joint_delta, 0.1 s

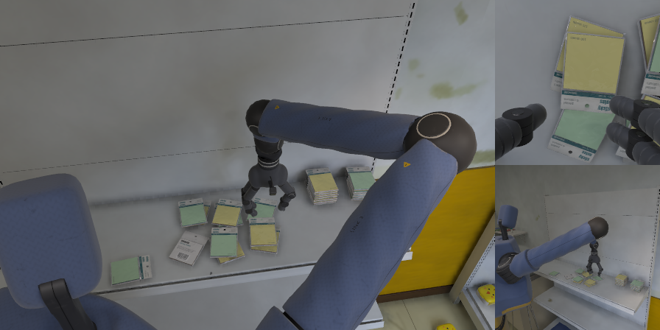R joints 118 25 -117 109 -69 19 57, 722 -70 91, 1 -1 -100, -43 91 -1, 63, tips 0 -44 176, 15 42 178, -15 42 178. Torso joints 879. Base. Camera -138 -337 1082, 69 27 -67, 35 -94 -1

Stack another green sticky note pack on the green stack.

R488483521552509484588501t500500500i500500500m500500500 B500500500
